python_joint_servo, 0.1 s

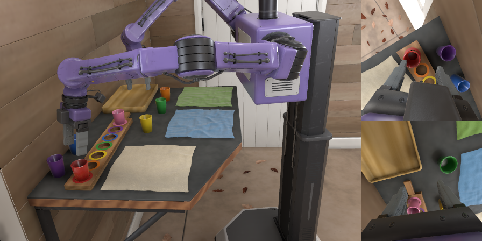R joints 144 1 14 94 5 -59 -44, 534 -161 128, 2 2 -100, -97 23 -1, 70. L joints 106 31 62 60 78 86 -138, 681 288 115, 20 9 -98, 65 -75 6, 69. Torso joints 749. Base. Camera 364 1092 540, 1 -91 -42, -100 3 -8
right.servo_j([2.518, 0.021, 0.242, 1.648, 0.091, -1.024, -0.766])
right.gripper.move(0.070)
left.servo_j([1.853, 0.549, 1.074, 1.050, 1.355, 1.494, -2.407])
left.gripper.move(0.069)
torso.move(0.749)
base.move(0.000, 0.000, 0.000)

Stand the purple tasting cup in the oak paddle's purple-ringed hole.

right.servo_j([2.597, 0.101, 0.205, 1.776, 0.027, -0.996, -0.865])
left.servo_j([1.868, 0.580, 1.075, 1.125, 1.329, 1.420, -2.480])
